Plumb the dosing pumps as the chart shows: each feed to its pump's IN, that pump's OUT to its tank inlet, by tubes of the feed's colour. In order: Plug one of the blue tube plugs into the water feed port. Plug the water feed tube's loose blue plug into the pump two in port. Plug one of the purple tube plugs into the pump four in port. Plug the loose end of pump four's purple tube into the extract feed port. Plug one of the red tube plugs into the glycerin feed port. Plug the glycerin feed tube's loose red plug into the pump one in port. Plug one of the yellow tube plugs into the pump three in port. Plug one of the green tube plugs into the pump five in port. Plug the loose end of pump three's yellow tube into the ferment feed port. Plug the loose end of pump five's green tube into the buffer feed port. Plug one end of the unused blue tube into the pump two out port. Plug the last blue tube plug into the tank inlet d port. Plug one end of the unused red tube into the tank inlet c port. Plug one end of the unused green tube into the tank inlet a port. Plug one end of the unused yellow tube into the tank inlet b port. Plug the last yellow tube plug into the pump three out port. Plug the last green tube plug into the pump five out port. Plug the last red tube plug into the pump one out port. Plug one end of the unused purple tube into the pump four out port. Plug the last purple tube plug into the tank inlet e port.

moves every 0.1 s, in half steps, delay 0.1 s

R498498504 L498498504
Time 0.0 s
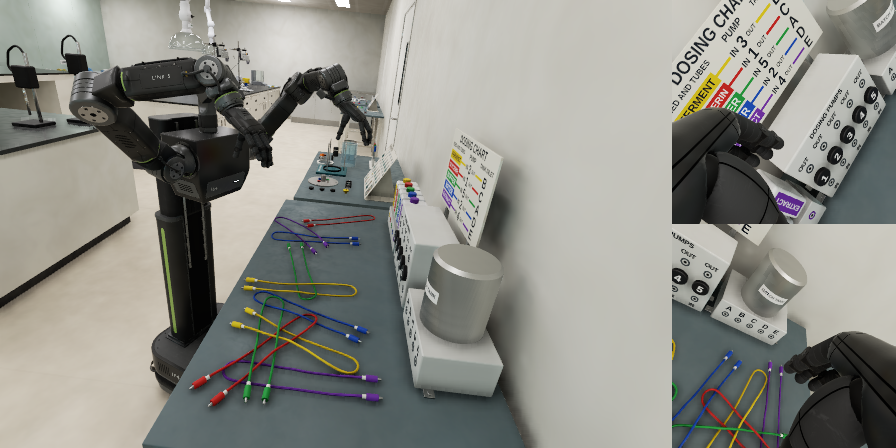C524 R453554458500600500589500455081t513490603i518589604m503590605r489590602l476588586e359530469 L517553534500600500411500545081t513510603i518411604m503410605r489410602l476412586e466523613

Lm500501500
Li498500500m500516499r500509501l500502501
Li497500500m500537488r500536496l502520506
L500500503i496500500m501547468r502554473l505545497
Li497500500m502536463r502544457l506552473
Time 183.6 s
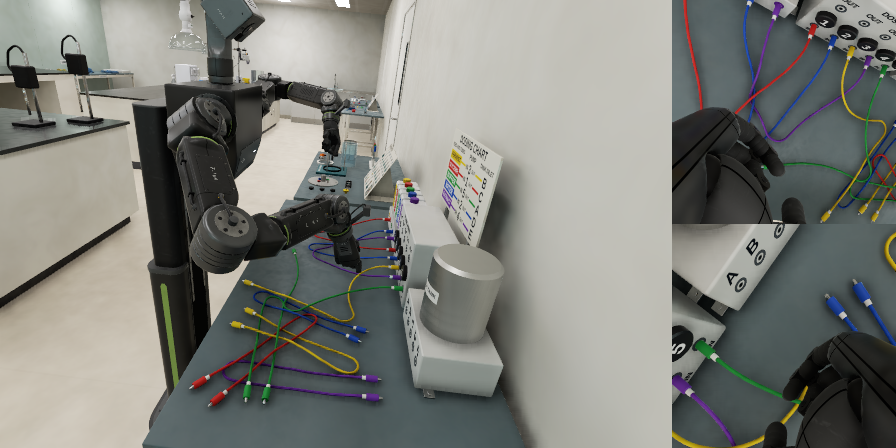C524 R523615459534552578519578440010t514523590i515556592m505537563r492534556l482533550e455572385 L498565555468532411456412485011t515477590i514444592m505464562r492466556l482468550e434526628

R428394443518458497500
R431394444516458498500
R431392444517458500500
R432394446517460500500r500500499
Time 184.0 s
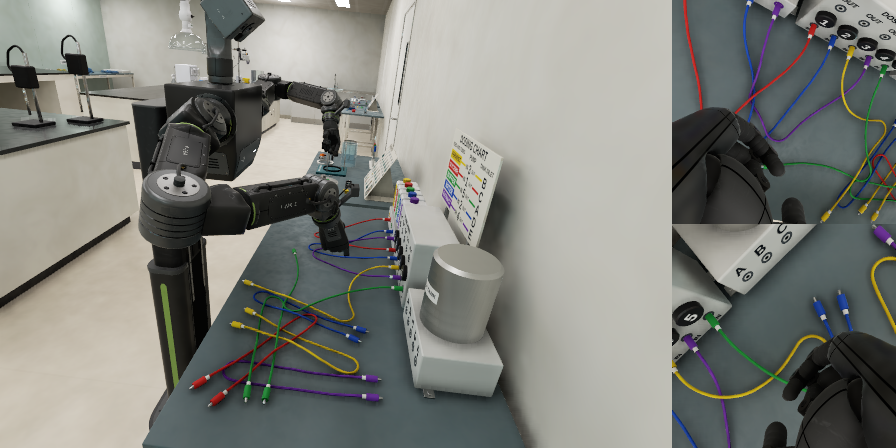C524 R510597450514544588532582453010t514523590i515556592m505537563r492534556l482533550e441554373 L497565555468532411456412485011t515477590i514444592m505464562r492466556l482468550e434526628

R432394446517462503500
R432392446515464504500
R432394446514466502500
R439404452512470504500
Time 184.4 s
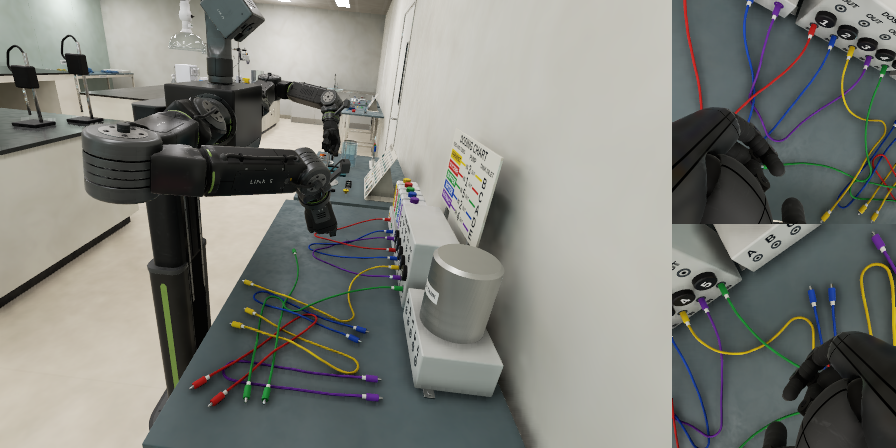C524 R498579440494537593539586468010t514523590i515556592m505537563r492534555l482533550e427537370 L498565555468532411456412485011t515477590i514444592m505464562r492466556l482468550e435526628

R448420461511478502500
R462440471507486503500
R473458480
R485476489
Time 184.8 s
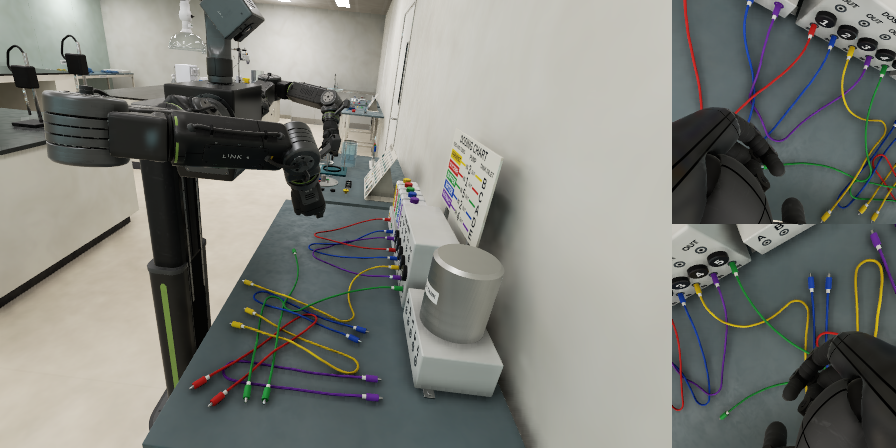C524 R489567434483532593541588477010t514523590i515556592m505537563r492534555l482533550e417526371 L497565555468532411456412484011t515477590i514444592m505464562r492466556l482468550e435526628

R492488496502498499500
R496496498
hold
hold
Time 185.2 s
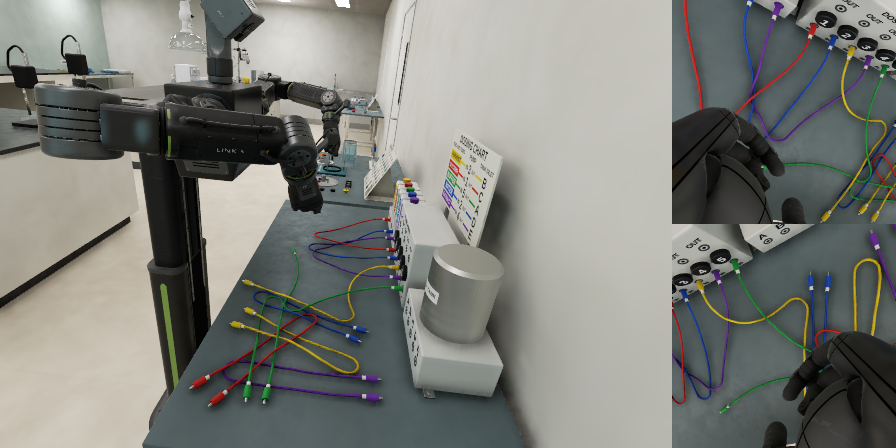C524 R488565433482532593541588478010t514523590i515556592m505537563r492534555l482533550e415524371 L498565555468532411456412484011t515477590i514444592m505464562r492466556l482468550e435526628

hold
L498500501
L506506501500496497500
L518516504502488496500
L536528509503478490500
L554540513505470487500
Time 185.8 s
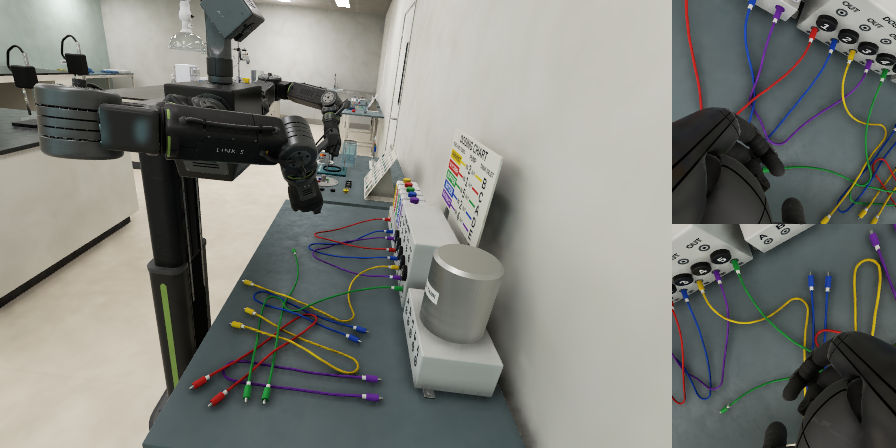C524 R488565433482532593541588478010t514523590i515556592m505537563r492534555l482533550e415524371 L499566555470532410455412483011t515477590i514444592m505464562r492466556l482468550e435526628

L568550516506464481500e510518503
L580556519506460474500e514526502
L588560516504460468500e521534502
L590562512502464462500e527540500
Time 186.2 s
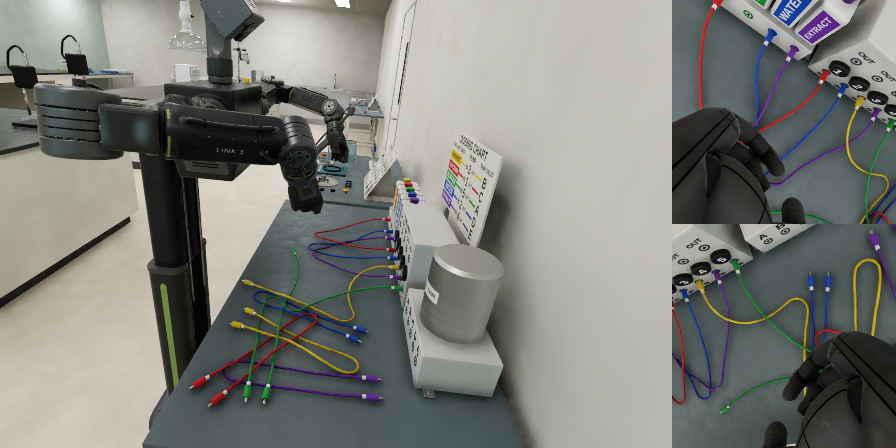C524 R488565433482532593541588478010t514523590i515556592m505537563r492534555l482533550e415525371 L511574558491537408451417472011t515477590i514444592m505463562r492466556l482468550e437529628

L588564499499472457500
L581566479497484451500
L571566452494496447500e558574488
L556566421495512445500
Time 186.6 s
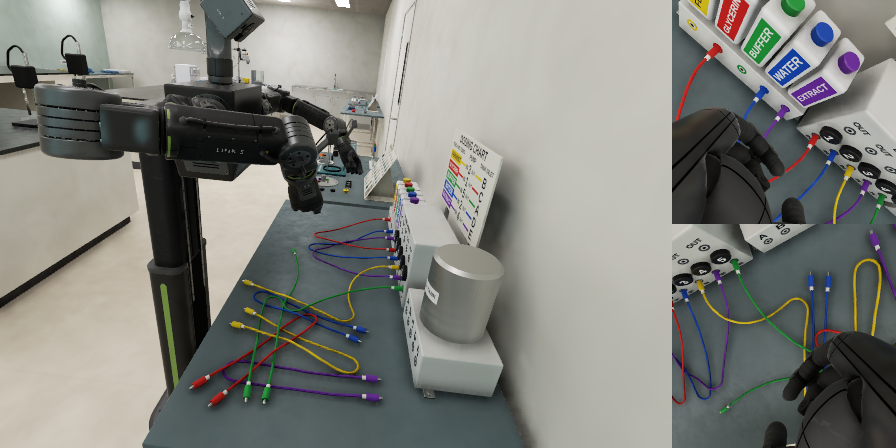C524 R488565433482532593541588478010t514523590i515556592m505537563r492534555l482533550e415525371 L527585558515536408439431462011t515477590i514444592m505463562r492466556l482468550e443537628

L540560388493526441500e576592468
L516556354491542440500e582598456
L489546319488556438500e589600442
Re502508499 L455532289485572434500e596598424
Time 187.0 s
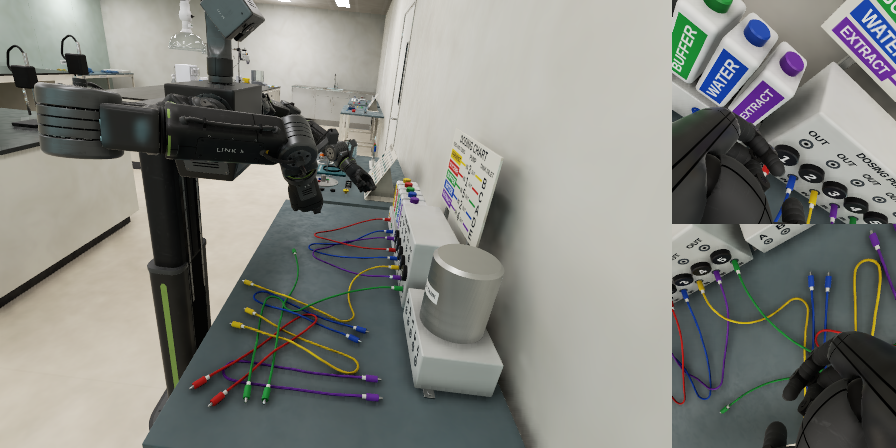C524 R488565433482532593541588478010t514523590i515556592m505537563r492534555l482533550e415524371 L536596541514527405415454474011t515477590i514444592m505463562r492466556l482468550e455552623

L418520268482584434500e600594409
L379512262481598432500e603586392
L344510267484608433500e604572377
L315514288488614432500e600556365
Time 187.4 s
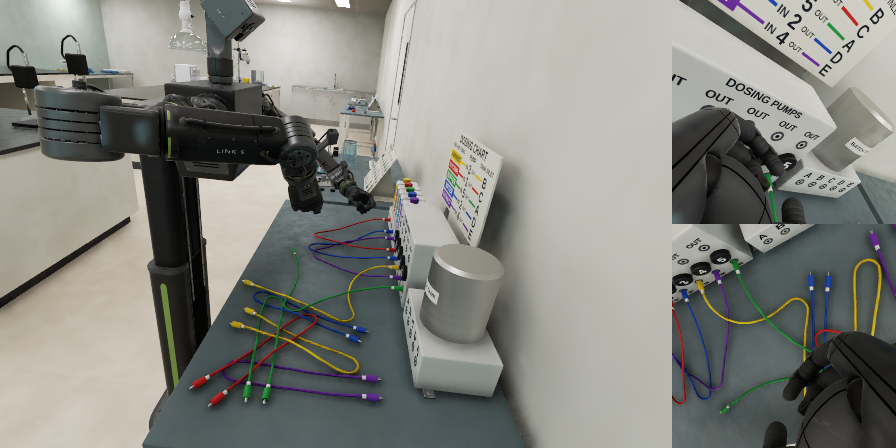C524 R488565433482532593541588478010t514523590i515556592m505537563r492534555l482533550e415525371 L524600504478518404403490520011t515477590i514444592m505464562r492466556l482468550e471569609

L295528319496618432500e592542356
L290544357501618433500e582528353
L299560397508616433500e572514353
L322574433514610434500e560502357
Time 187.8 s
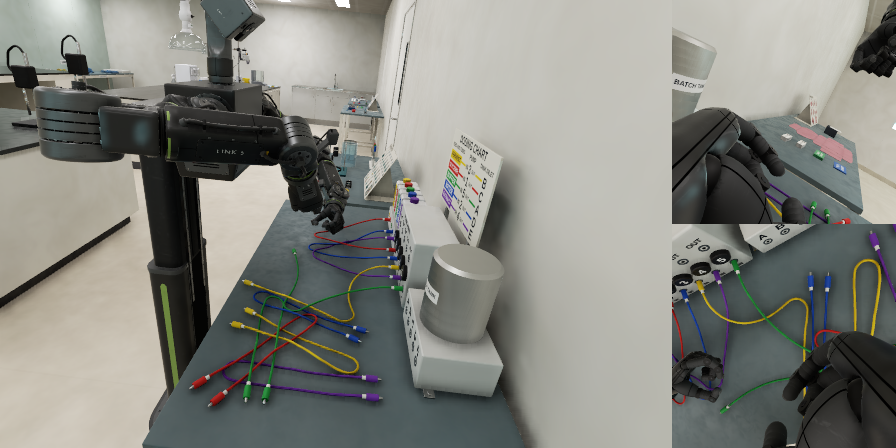C524 R488565433482532593541588478010t514523590i515556592m505537563r492534555l482533550e415525371 L491605472431533435440525576011t515477590i514444592m505464562r492466556l482468550e487578586

L350584462518602433500e547494363
L382586483521592433500e536488371
L413582495521582436500e527484383
L441574503520570442500e519482396
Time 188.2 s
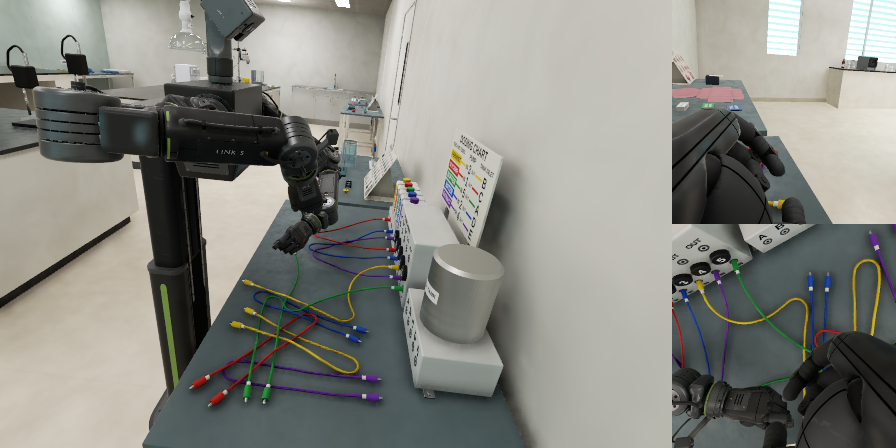C524 R488565433482532593541588478010t514523590i515556592m505537563r492534555l482533550e415525371 L463620464425565485505528596011t515477590i514444592m505464562r492466556l482468550e495578563

L463564507519556447500e513482412
L480550507515544455500e508482428
L490538507512532465500e505486445
L496524505509522474500e502490462
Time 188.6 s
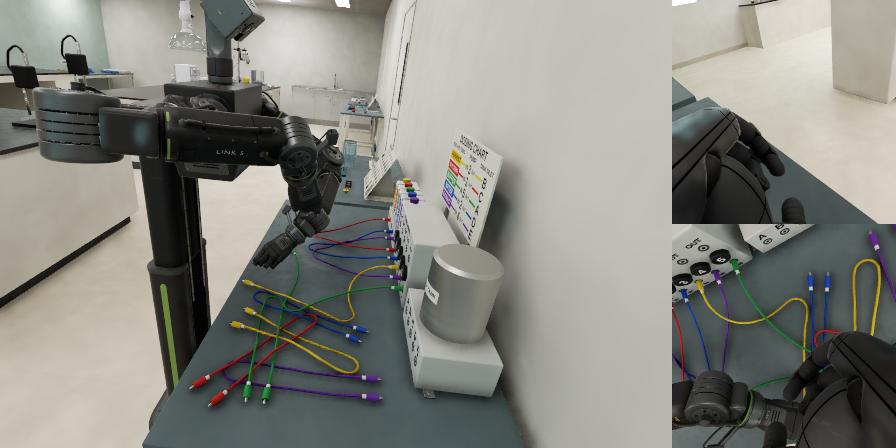C524 R488565433482532593541588478010t514523590i515556592m505537563r492534555l482533550e415525371 L456632465450585517546509589011t515477590i514444592m505464562r492466556l482468550e498576547

L497512502504512485500
L498504501
hold
hold
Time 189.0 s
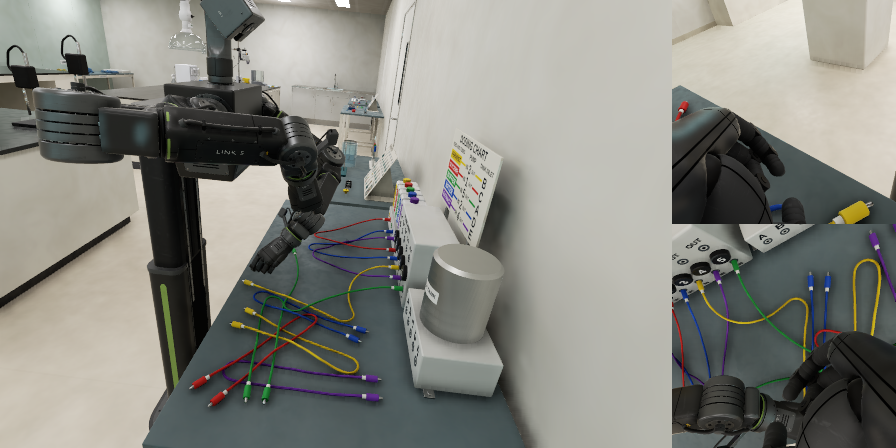C524 R488565433482532593541588478010t514523590i515556592m505537563r492534555l482533550e415525371 L456636466462589525555500584011t515477590i514444592m505464562r492466556l482468550e498574543

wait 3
L498500504
hold
hold
L498498504
hold
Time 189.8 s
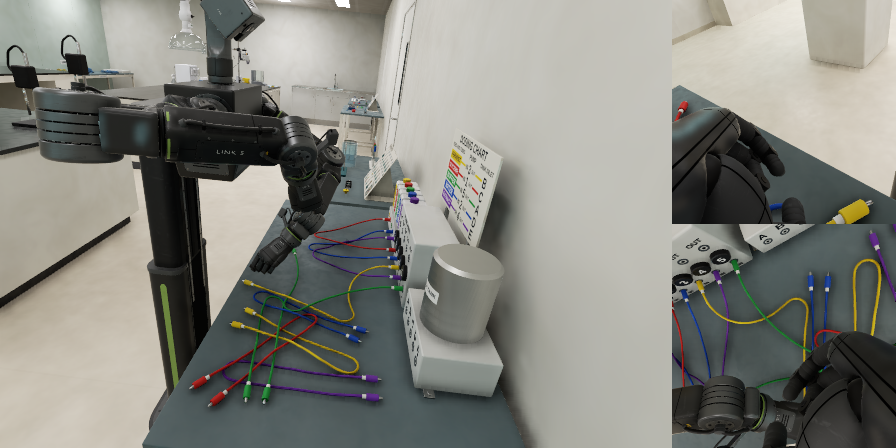C524 R488565433482532593541588478010t514523590i515556592m505537563r492534555l482533550e415525371 L456636466462589525555500584011t515477590i514444592m505464562r492466556l482468550e498574543

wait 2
L498516501
L498534501
L497548502
L497552502
